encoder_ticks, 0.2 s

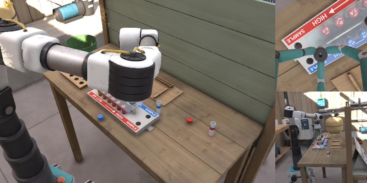R joints 79 94 -94 117 -96 76 -163, 330 -421 105, 0 0 -100, 99 12 0, 21, tips 0 -18 199, 15 7 198, -15 8 198. Torso joints 450. Base. Camera -363 -824 814, 68 37 -64, 45 -89 -4
2947,3115,983,3381,951,2915,198,21,0,-18,199,15,7,198,-15,8,198,450,0,0,2048

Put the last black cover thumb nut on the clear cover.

2946,3113,983,3380,946,2918,201,7,0,-2,193,-3,-5,191,2,-4,190,450,0,0,2048
